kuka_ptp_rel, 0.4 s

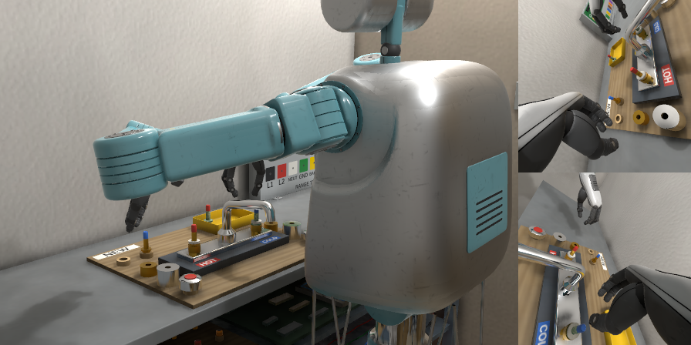R joints 103 33 -109 114 61 -46 50, 457 -40 149, 0 0 -100, 70 71 0, 33, tips 15 23 124, 24 71 126, 6 71 125. L joints 71 72 -75 120 61 -50 3, 477 288 143, 21 20 -96, -69 72 0, 22, tips 15 -28 124, 24 -65 125, 6 -65 125. Torso joints 355. Base. Camera -546 1053 546, 64 -73 -23, -75 -66 0

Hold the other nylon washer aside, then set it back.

R: PTP_REL {A1 -1.87, A2 4.13, A3 -0.98, A4 4.25, A5 -4.52, A6 0.04, A7 1.48}
R: GRIP(32.8)
L: PTP_REL {A1 0.01, A2 0.04, A3 0.02, A4 0.10, A5 -0.04, A6 -0.04, A7 0.07}
L: GRIP(21.8)
